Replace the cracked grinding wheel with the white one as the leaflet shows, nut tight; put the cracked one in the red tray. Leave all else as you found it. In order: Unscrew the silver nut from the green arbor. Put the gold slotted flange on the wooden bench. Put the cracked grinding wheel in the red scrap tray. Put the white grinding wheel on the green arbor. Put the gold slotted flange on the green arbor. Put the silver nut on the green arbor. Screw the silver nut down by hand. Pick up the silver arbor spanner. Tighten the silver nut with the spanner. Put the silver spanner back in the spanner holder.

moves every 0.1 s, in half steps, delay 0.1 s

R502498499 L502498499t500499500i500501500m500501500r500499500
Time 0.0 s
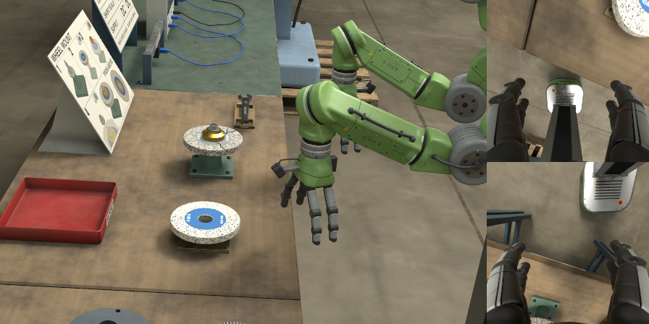C527 R570700679500600500538500408126t518426647i518574647m482574647r482426647e640661656 L545700576500600500462500592126t518574647i518426647m482426647r482574647e619657571

R496496495500502500500t500506500i500494500m500494500r500506500 L507496492500498500500t500494500i500506500m500506500r500494500
R484492489500504500500t500512500i500489500m500489500r500511500 L515492484500494500500t500488500i500512500m500512500r500488500
R467486480500510500500i500489500m500489500r500511500e476486511 L527484470500490500500t500488500i500512500m500512500r500488500
R453482470500514500500t500509499i500489499m500489499r500511499e462476513 L536478455500484500500t500491500i500511500m500511500r500489500
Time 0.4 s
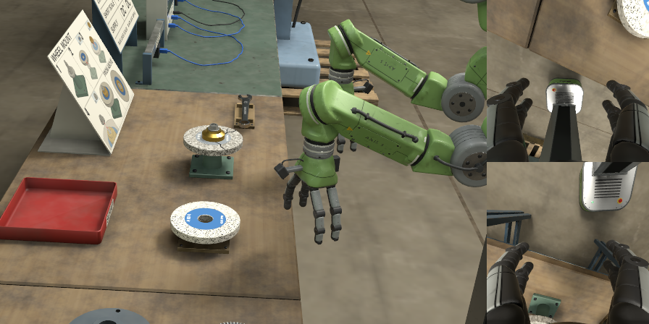C527 R567699677500600500536500407115t518435647i518566647m482566647r482434647e638661657 L546699574500600500459500591114t518565647i518435647m482435647r482565647e620657570

R438476461501518502500t500506500i500489500m500489500r500511500e450476513 L547474442500480500500t500494500i500511500m500511500r500489500
R428472454500520503500t500505500i500489500m500489500r500511500e436474511 L557472432500476500500t500495500i500511500m500511500r500489500
R422470449498524501500t500506500i500488500m500488500r500512500e428468507 L559470426500474500500t500495500i500511500m500511500r500489500
R419468446498526501500t500507500i500489500m500489500r500511500e426464501 L562470423499474498500t500494500i500511500m500511500r500489500
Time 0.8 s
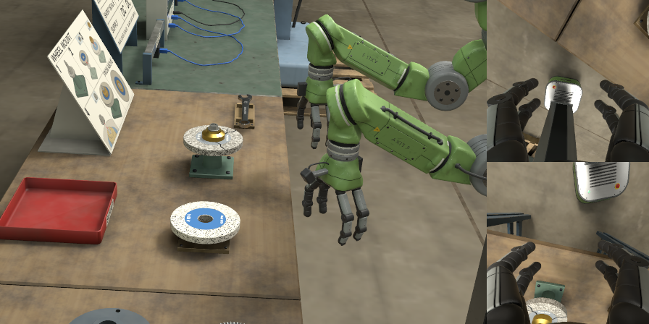C527 R553695669501600500522500403094t518443647i518553647m482553647r482447647e628656659 L557693561499600500445499583093t518557647i518448647m482448647r482552647e628660566

R428466437500528503500t500508500i500489500m500489500r500511500e431466494 L566474421500474497500t500492500i500511500m500511500r500489500
R441468424500530503500t500508500i500488500m500488500r500512500e440470487 L568478421500472497500t500492500i500504500m500504500r500496500
R462472413500532503500t500508500i500488500m500488500r500512500e458476481 L568484421499472498500t500491500i500505500m500505500r500495500
R491476404500534503500t500509500i500488500m500488500r500512500e482480479 L567488420499472498500t500491500e548476487
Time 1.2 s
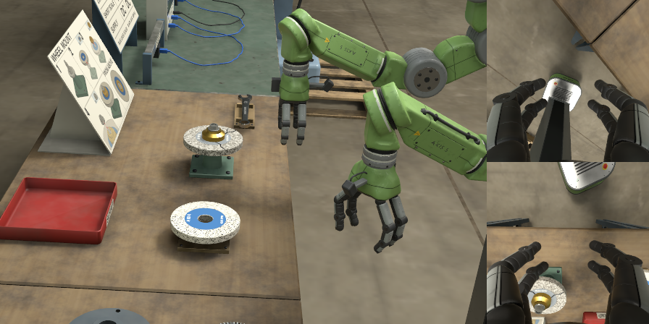C527 R538688654501600501500501400071t518452647i518539647m482539647r482461647e612648658 L571688544499600501429499570074t518548647i518458647m482458647r482542647e639654561

R517480402498532501500t500509500i500488500m500488500r500512500e503484478 L570492420499472498500t500500499i500506500m500506500r500494500e546472488
R538486404498530501500t500510500i500489500m500489500r500511500e518492481 L571494422499474498500t500488498i500524495m500524495r500476495e544474492
R552492409498528501500t500512500i500494500m500494500r500506500e526496485 L570494423499474498500t500497500i500501500m500501500r500499500e537476492
R560494413498524501500t500512500i500496500m500496500r500504500e529502488 L570494423499472498500t500486499i500512498m500512498r500488498e532474493
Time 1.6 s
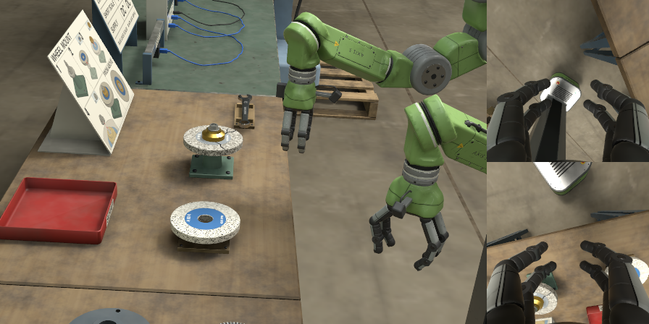C527 R542685632500600501476501403046t518464647i518526647m482526647r482474647e612644653 L585686526499600500416499554052t518539646i518471645m482471645r482529645e650650559

R562496416497524500500e524506489 L568496421499472498500t500502501i500488502m500488502r500512502e527478492
R561496414497524500500t500507498i500485496m500485496r500515496e520500490 L567496422499474498500
R559498416499524498500t500502500i500499500m500499500r500501500e516502488 L567496422499474498500
R559496416499524498500t500505499i500494498m500494498r500506498e509500486 L567494422499472498500t500503500
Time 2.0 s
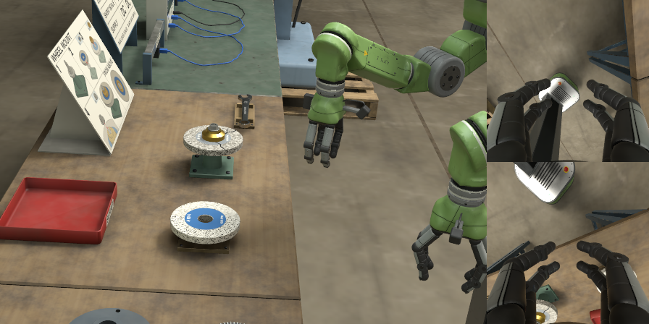C527 R555684613500600501459501409027t518475646i518518645m482518645r482482645e618644651 L600685509499600501407499536057t518537647i518464647m482464647r482536647e656645557

R561496414499524498500t500502501i500506502m500506502r500494502e507498482 L563494430499476498500
R562496416497524500500e503502478 L552496443499480498500
R562496416497524500500i500505501m500505501r500495501e501500474 L539498458497486500500
R560494417499524498500e499494468 L525496474497490500500
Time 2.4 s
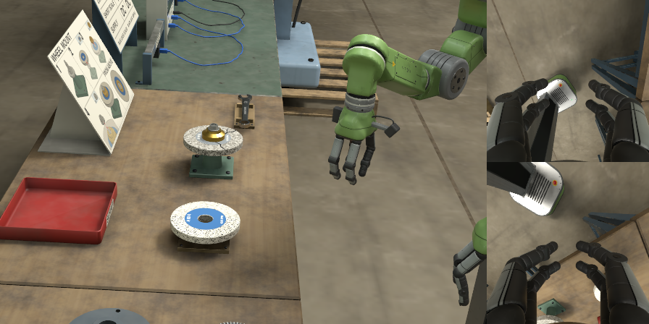C527 R568683594500600501443500418028t518478647i518521647m482521647r482479647e620644647 L612685495499600501402499519062t518539647i518461647m482461647r482539647e658644553

R560494417499524498500e499490466 L515496486499494498500
R560496417497524500500e498494461
R554496425497522500500e497496460 L503500500
R544496439497518500500e498496464
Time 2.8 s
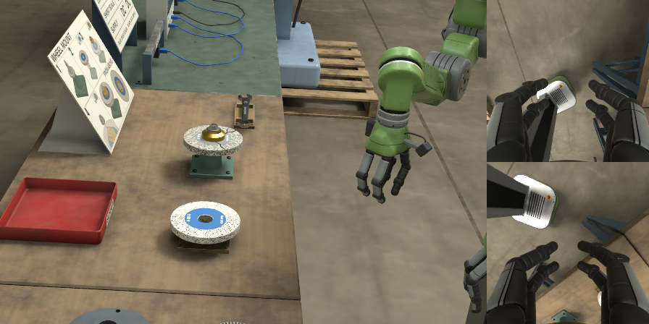C527 R581682575500600501429501430030t518478647i518523647m482523647r482477647e619642639 L615685492500600500401500516062t518539647i518461647m482461647r482539647e658644551

R534496455497514500500
R523498470497510500500
R514498485
R505498496
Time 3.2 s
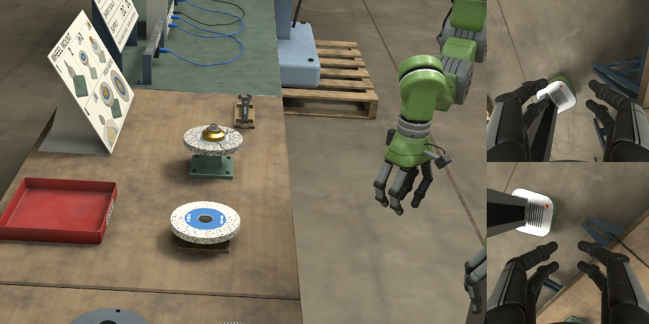C527 R588682566500600501422500437030t518478647i518523647m482523647r482477647e619642633 L615685491500600500401500516062t518539647i518461647m482461647r482539647e658644552

R501498502500500500500
hold
hold
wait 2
R502498506 L501496504
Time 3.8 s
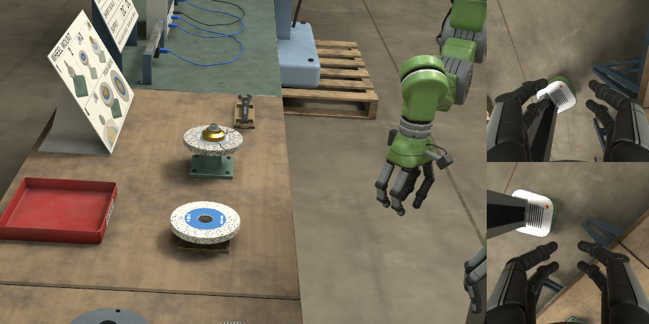C527 R588682565500600501422500437030t518478647i518523647m482523647r482477647e619642632 L615685492500600500401500516062t518539647i518461647m482461647r482539647e658644552

R500498507
hold
hold
hold
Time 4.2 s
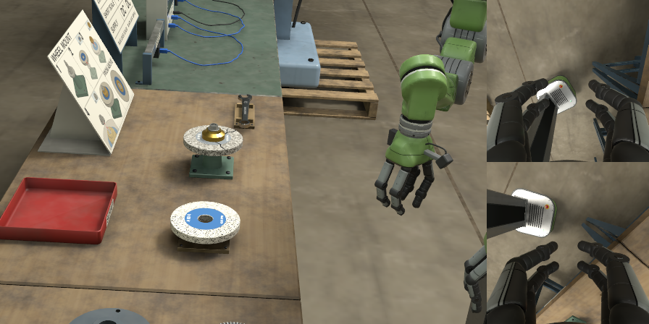C527 R588682566500600500422500437030t518478647i518523647m482523647r482477647e619642632 L615684492500600500401500516062t518539647i518461647m482461647r482539647e658644552

L502498503 B502499498
B508495490
R500500503 B516489479
B524482469
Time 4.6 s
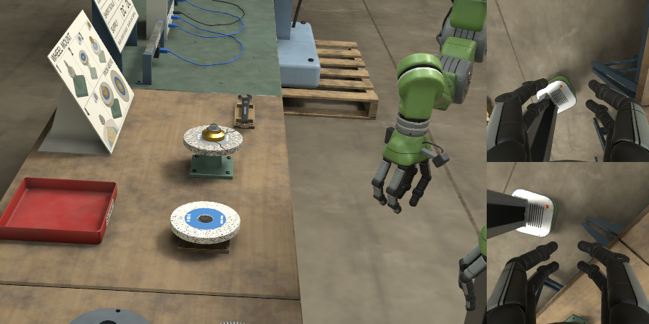C527 R585682568500600501421500439030t518478647i518523647m482523647r482477647e618642633 L611684493499600500402499518062t518539647i518461647m482461647r482539647e656644552

B531477459
B537472450
B543467443
B547464438
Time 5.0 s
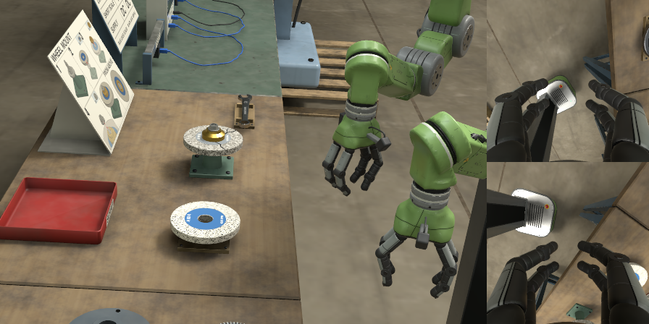C527 R561682585500600501413500450030t518478647i518523647m482523647r482477647e604642644 L576684508500600500405500531062t518539647i518461647m482461647r482539647e632644559

B549462433
B551460430
B552459430
B551460431
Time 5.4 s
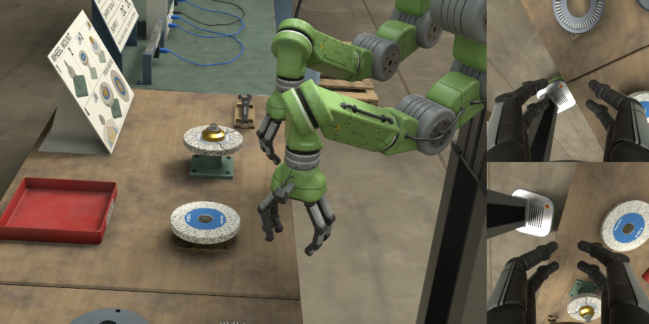C527 R529682616500600501405500469030t518478647i518523647m482523647r482477647e584642664 L528685537500600500413500550062t518539647i518461647m482461647r482539647e595644576

B549461433
B547464437
B543468443
B537472450
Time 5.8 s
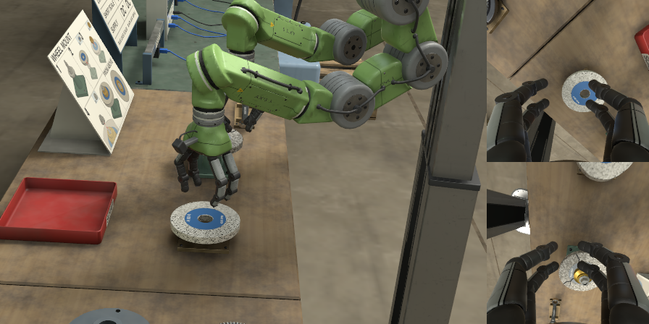C527 R505682653501600500401501488030t518478647i518523647m482523647r482477647e569642689 L488684576500600500425500566062t518539647i518461647m482461647r482539647e561644600

B530477459
B523483469
B516489480
B508495490
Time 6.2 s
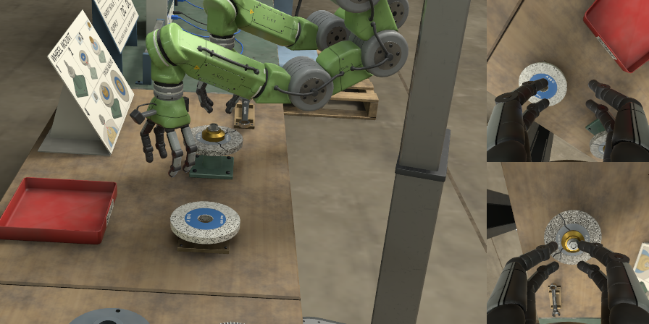C527 R495682676501600500400501500030t518478647i518523647m482523647r482477647e562642706 L470684602500600500433501574062t518539647i518461647m482461647r482539647e543644619

hold
hold
hold
hold
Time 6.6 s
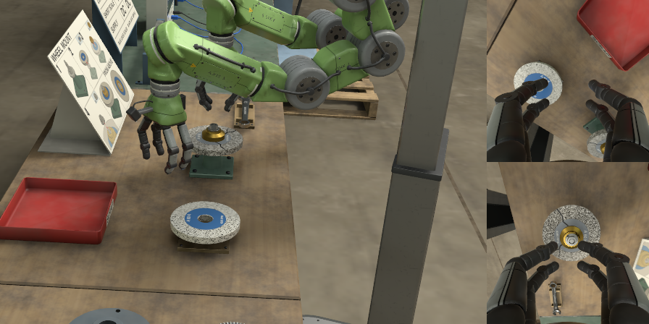C527 R495682677500600500400500501030t518478647i518523647m482523647r482477647e561642709 L469684603500600500434500575062t518539647i518461647m482461647r482539647e540644622

hold
hold
hold
hold
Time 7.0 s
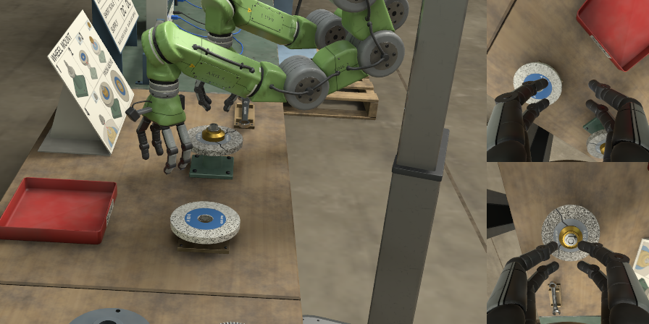C527 R494682678500600500400500501030t518478647i518523647m482523647r482477647e561642709 L468684603500600500434500575062t518539647i518461647m482461647r482539647e540644622

hold
R504502499500506500500i500499500m500499500r500501500
R502506503500514500500
R502510506500524500500
